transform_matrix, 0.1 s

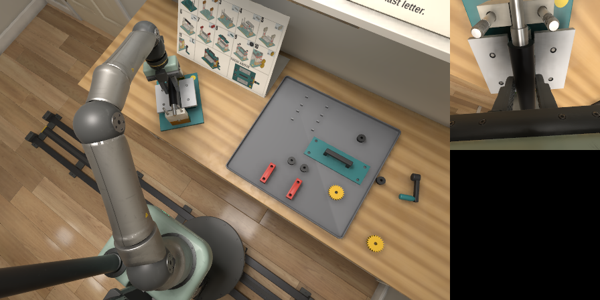R 514 328 103, -19 -17 -97, 67 -75 0, 30. Base. Camera 267 -207 958, 17 27 -95, 54 -83 -14
matrix: 0.722 0.666 -0.187 0.514 0.644 -0.746 -0.172 0.328 -0.254 0.004 -0.967 0.103; gripper: 0.030
base: 0.000 0.000 0.000

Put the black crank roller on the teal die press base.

matrix: 0.722 0.666 -0.187 0.514 0.644 -0.746 -0.172 0.328 -0.254 0.004 -0.967 0.102; gripper: 0.017
